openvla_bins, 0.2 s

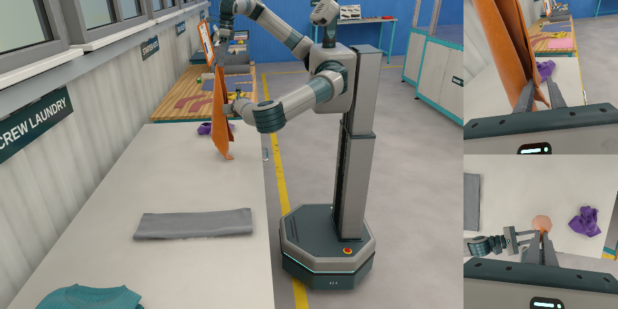R -53 -442 1604, -15 90 40, 4 -40 91, 6. L -7 -223 1702, -20 -2 98, 97 -16 19, 30. Base. Camera 1632, -6 -89 -46

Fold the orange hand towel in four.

128 128 128 128 128 128 14 128 128 128 128 128 128 59 128 128 128
